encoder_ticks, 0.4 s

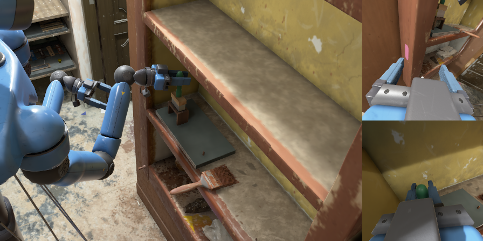R joints -45 35 101 -60 -77 37, 637 71 1375, 95 -24 -18, -24 -97 1, 29. L joints 55 -5 119 80 -102 -69, 416 326 1163, 72 -65 -24, -67 -75 0, 94. Torso joints 826. Base. Camera 54 -920 2235, 37 63 -68, 88 -47 4
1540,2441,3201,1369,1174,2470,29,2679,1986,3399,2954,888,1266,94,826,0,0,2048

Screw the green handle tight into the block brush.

1509,2528,3034,1185,1042,2617,39,2680,1984,3401,2955,887,1266,94,826,0,0,2048
